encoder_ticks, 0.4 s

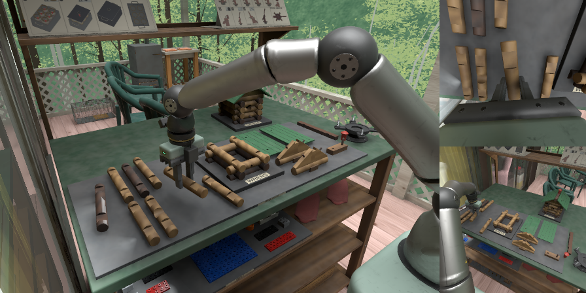R joints -45 41 -14 76 10 64 19, 532 368 82, 0 0 -100, 20 -98 0, 26. Torso joints 473. Camera -55 643 504, 75 -50 -44, -55 -83 0
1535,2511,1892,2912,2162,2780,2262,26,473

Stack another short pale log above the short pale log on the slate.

1629,2489,1928,2898,2125,2811,2024,18,473
